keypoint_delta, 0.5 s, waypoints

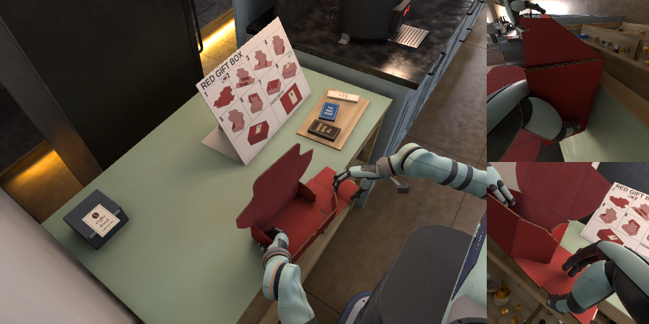R 233 838 541, -42 87 -25, -86 -29 42, 40, tips 13 13 104, 18 66 105, 3 65 105. L -8 827 390, -58 69 44, -60 0 -80, 5, tips 11 -32 103, 17 -49 103, 3 -50 105. Base. Camera 853, -6 78 62, 100 7 0

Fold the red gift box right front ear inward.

R479500530510499495505500484t499500500i500500500m500501500 L501502500501499505495499498t507483493i500504499m500508496 B500500500
